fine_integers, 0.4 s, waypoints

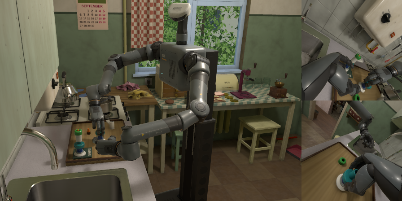R 564 56 82, 1 4 -100, 13 99 4, 40, tips 18 18 123, 26 75 125, 6 74 124, -14 43 56. L 591 255 134, -24 -95 -20, -96 22 15, 35, tips 17 -11 124, 27 -81 125, 6 -44 75, -13 -40 67. Camera 864 1374 726, -39 -86 -33, -91 41 2
56354,5580,8242,2114,31261,636,4014,1817,1791,12348,2606,7464,12458,560,7445,12447,-1358,4310,5646,59141,25512,13365,12457,-13723,8289,3452,1694,-1147,12366,2666,-8107,12504,560,-4391,7451,-1308,-4001,6673

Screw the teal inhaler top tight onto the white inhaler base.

56121,5371,9851,-975,31472,720,2512,2190,5892,10856,2411,5316,11858,560,5370,11730,-1350,4319,5648,57794,17592,12475,12456,-13715,8297,3477,1702,-1126,12365,2715,-8119,12506,560,-4390,7393,-1318,-3998,6621
